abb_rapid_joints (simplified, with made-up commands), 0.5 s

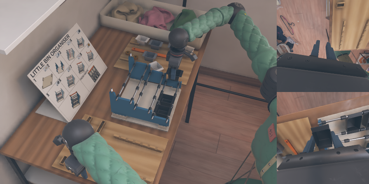R joints 90 87 -75 135 101 -100 69, 489 -437 131, -1 1 -100, 34 94 0, 51. L joints 120 32 -112 89 -66 86 13, 842 134 226, 0 1 -100, -62 -79 -1, 22. Torso joints 486. Camera 679 604 1105, -1 -69 -73, -100 2 0
T_ROB_R: MoveAbsJ [90.0,87.1,-74.8,135.1,100.9,-100.4,68.7], v10, fine, tool0;
T_ROB_R: g_MoveTo 50.9;
T_ROB_L: MoveAbsJ [119.7,32.2,-111.7,88.7,-65.7,85.9,12.9], v10, fine, tool0;
T_ROB_L: g_MoveTo 21.7;
Set_torso [485.5];

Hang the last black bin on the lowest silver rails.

T_ROB_R: MoveAbsJ [91.6,81.7,-78.9,135.6,99.3,-98.4,74.2], v150, fine, tool0;
T_ROB_R: g_MoveTo 47.0;
T_ROB_L: MoveAbsJ [119.8,32.2,-111.7,88.9,-65.6,85.9,13.0], v10, fine, tool0;
